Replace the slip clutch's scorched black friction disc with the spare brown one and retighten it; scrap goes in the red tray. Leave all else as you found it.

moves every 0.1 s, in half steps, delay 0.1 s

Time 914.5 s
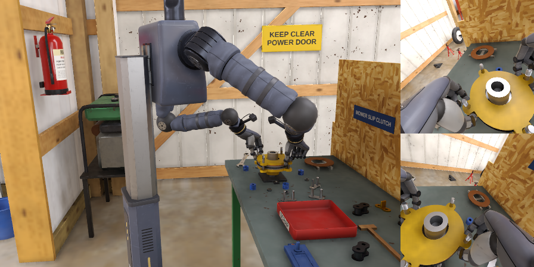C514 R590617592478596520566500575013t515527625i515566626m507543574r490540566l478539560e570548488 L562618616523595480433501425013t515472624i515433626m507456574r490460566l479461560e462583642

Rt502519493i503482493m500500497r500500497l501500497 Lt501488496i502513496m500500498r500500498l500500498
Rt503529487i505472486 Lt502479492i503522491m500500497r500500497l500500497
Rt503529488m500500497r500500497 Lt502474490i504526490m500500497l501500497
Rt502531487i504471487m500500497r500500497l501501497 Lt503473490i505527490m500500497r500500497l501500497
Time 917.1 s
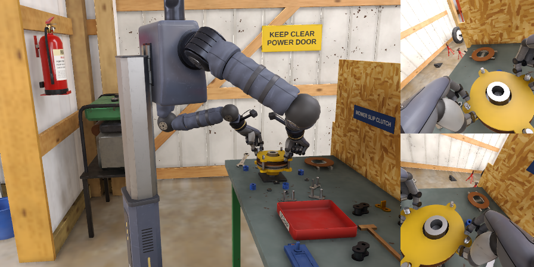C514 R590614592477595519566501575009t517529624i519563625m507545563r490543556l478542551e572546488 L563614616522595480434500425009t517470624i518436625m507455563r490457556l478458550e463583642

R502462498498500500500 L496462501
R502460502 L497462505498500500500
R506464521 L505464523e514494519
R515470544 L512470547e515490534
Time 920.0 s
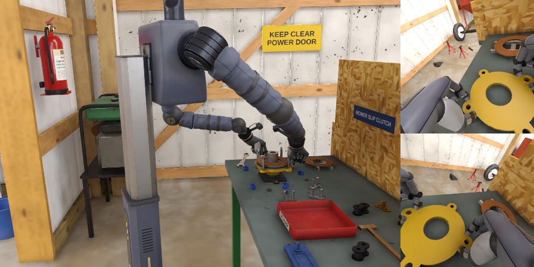C514 R603636631477596518566502575010t516529624i516563625m507545563r490543556l478542551e567555540 L575636656522595479434499425010t518470624i519436625m507455563r490457556l478458550e468578655

Rt500498500i499503500 L498498502t500502500i500496500
R500496500t500497500i499504500 Lt500503500i501496500
Rt499491500i500511500m500499505r500498504l501498503 L500496500t498510500i499491500m500501505r500502504l500501503
R498496500t499492500i500509500m500499506r500499503l500499503 L500494498i498494500m500502507r500501503
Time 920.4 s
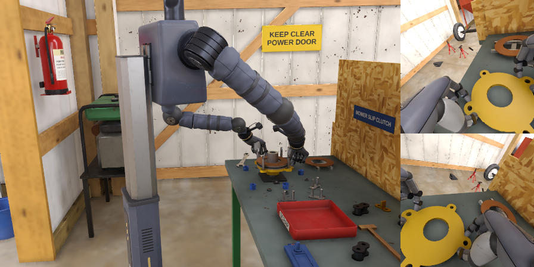C514 R603636631477596518566502575014t516526624i515565625m507545563r490543556l478542551e568555539 L575636656522595479434498425014t518473624i519433625m507455563r490457556l478458550e468578655

R498488502t499495500m500501507r500498507l501498505 L500486498t498506500i497496500m500502508r500502507l501502506
R500474500t500499500m500500506r500499504l500499503 L500476500t498501500m499500506r500500504l501501503
R500454500m499500505r500500504l500500502 L500456500i498499500r500500504
R502438500m499499504r500500502l500500502 L500436500m500499502r500500502l500500502
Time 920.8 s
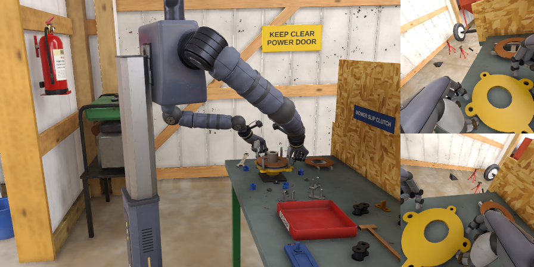C514 R603633631477596517566502575026t515518625i515575625m507544570r490541562l478540556e569554538 L575633656522595479434498425025t516482624i516426625m507457572r490459562l478460556e468578656

R502420500r500500502 L500420500r500500502
R500410500m500500501r500500502e534464468 L500410500m500500501r500500502e508486527
R500406500r500500502l500500502e533460473 L500408500r500500502l500500502
R500412500r500499501e526464478 L500414500r500501501
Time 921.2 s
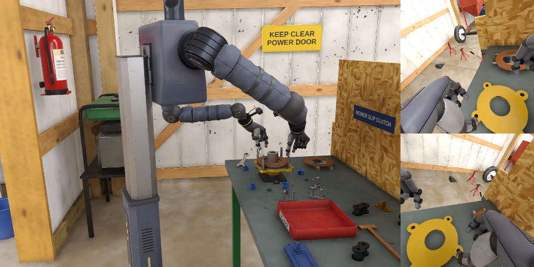C514 R603616631477596518566502575026t515518625i515575625m506543574r490541564l478540558e575548531 L575616656522595479434499425025t515481624i515425625m506457574r490459564l478461558e468576660

R500428502r500499501l501500501e519470486 L500430500r500501501l501500501
R500450500 L500448500l501500501
R500474500 L500472500
hold
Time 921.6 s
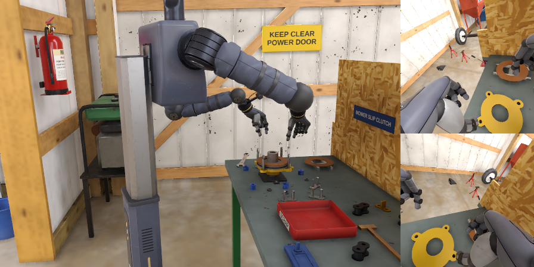C514 R603601631477596517566502575026t515518625i515575625m506543574r490540566l479540559e580542527 L575601656522595479434498425025t515481624i515425625m506457574r490460566l479461559e470574664

R498500500
hold
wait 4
L500502500
hold
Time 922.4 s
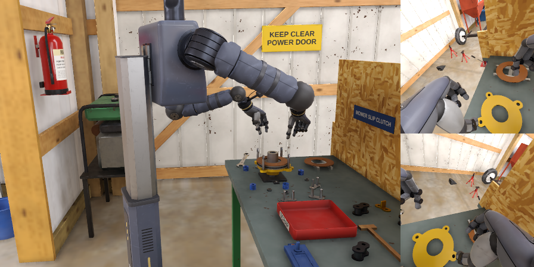C514 R603600631477596518566502575026t515518625i515575625m506543574r490540566l479540559e580541527 L575600656522595479434498425025t515481624i515425625m506457574r490460566l479461560e471574664

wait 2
Lt500501500i500498500m500500501
Lt500507502i501492502m500500509
Lt500518502i504480502m499487534
Lt500525500i505478500m499458548
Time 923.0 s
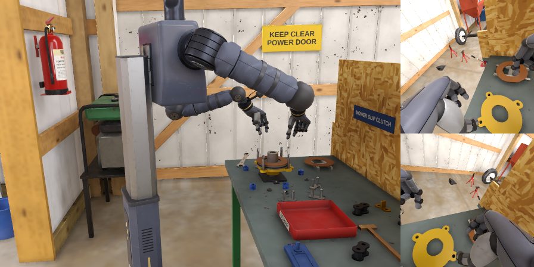C514 R603600631477596518566502575026t515518625i515575625m506543574r490540566l479540559e580541527 L575600656522595479434498425028t515483625i515423626m506457576r490460566l479461560e471574664

Lt500523497i506481498m500445540
Li505487497m501455517
Lt500507498m501472502
Li502497499m501487499
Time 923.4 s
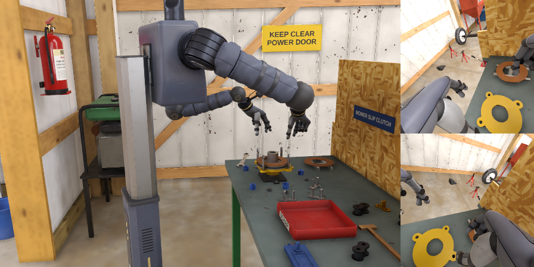C514 R603600632477596517566502575026t515518625i515575625m506543574r490540566l479540559e580541527 L575600656522595479434498425093t515509624i522397625m505407626r490460566l479461560e471574664

hold
Lt500498501i501501500m501500500
R497496486500504500500 L500496492502504502500t500486501i500509501m500510500
R491492467500510500500 L501490477504510501500t500484501i500515501m500512500
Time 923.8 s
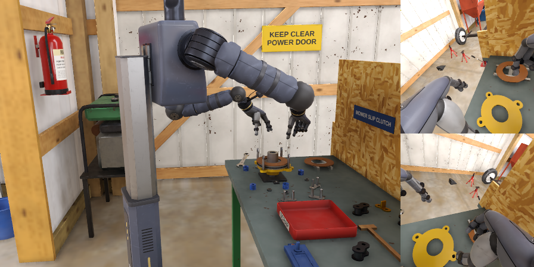C514 R603600632477596518566502575026t515518625i515575625m506543574r490540566l479540559e580541527 L575600656522595479434498425096t515512623i524394624m506394625r490460566l479461560e471574664

R483492438500516500500 L503490456507518503500t500487501i500514501m500512500
R474494414500524500500 L501496438509524504500t500494500i500512500m500512500
R471498398498528500500 L501498428511528504500i500504500m500510500
R468500394498528500500 L503498426511530504500t500500498i500504500m500505500
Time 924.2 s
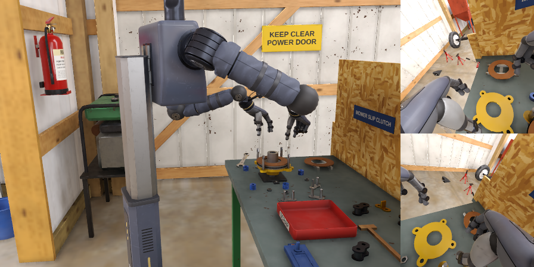C514 R600598622479596520573502568026t515518625i515575625m506543574r490540566l479540559e579543513 L575599650518596480427500432073t515496627i524410626m506407625r490460566l479461560e473574663

R468500396498528500500e476504407 L503498426511532506500t500503500
R469500398498530500500e473498410 L501498428511532506500t500492500i500507499m500505499r500500499l500500499
R469500398498530500500 L503498428509532504500t500496500i500501500m500501500r499500500l500501500
R468502396496528501500 L503500426509532504500t500497500r499500500
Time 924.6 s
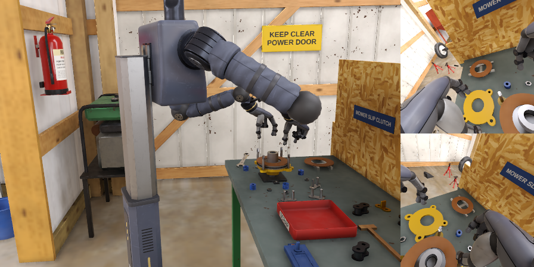C514 R593598597484596523588503548026t515518625i515575625m506543574r490540566l479540559e574545492 L576599632510599487412502453065t515496625i524416625m506415625r490460566l479461560e478574661

R468500396496528501500 L503498424511532506500t500498500i500500501m500501500r500500501
R468500396498528502500 L501498426511530506500t500499500i500499500m500499500
R471502398498528502500 L503500428511530504500e538496484
R469502400498528500500 L502502430511530504500m500499500l500499500e539496484
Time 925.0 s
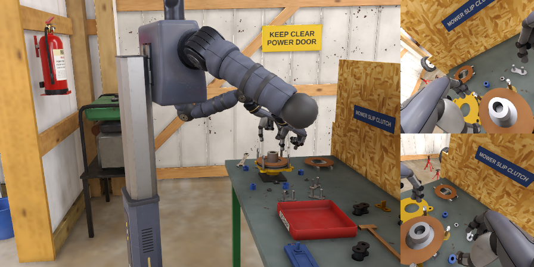C514 R586598574489596525596503528026t515518625i515575625m506543574r490540566l479540559e565543474 L576598616503600493403502476059t515491625i524417626m506417625r490460566l479461560e486574656

R472500414498524500500 L501510447507522503500
R480500433498520500500 L501526467502514502500
R488500462498512500500 L500528488502508502500
R495500487 L500514498
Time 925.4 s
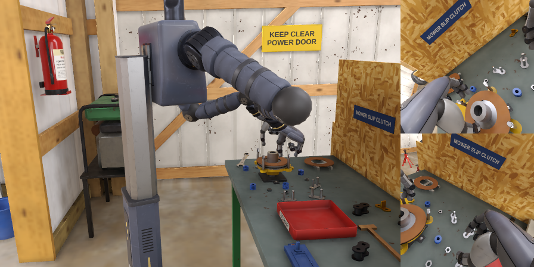C514 R580598555494596526600504509026t515518625i515575625m506543574r490540566l479540559e557537460 L576601604501600499400500493060t515491625i524416626m506416625r490460567l478461560e491574653

hold
hold
L500502500m500501500
L500516500t500498500i500501500r500500499
